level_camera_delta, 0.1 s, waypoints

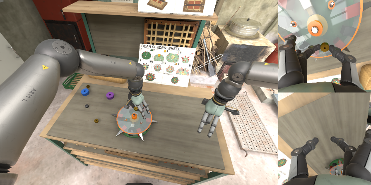R 357 588 342, 0 100 -1, -43 -1 -90, 34, tips 0 -27 145, 23 102 129, 0 25 147, -23 101 131. L -20 642 445, 0 100 1, -80 -1 60, 19, tips 0 20 144, 23 -81 144, 0 -17 146, -23 -79 145. Base. Head 0 48. Camera 728, 0 75 67, 100 0 0

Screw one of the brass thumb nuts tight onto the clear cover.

R500500500500500500501t500500500i500501500m500500499r500502498 L502503502500430500502t500501500i500499500m500499500r500499500 B500500500 E501501
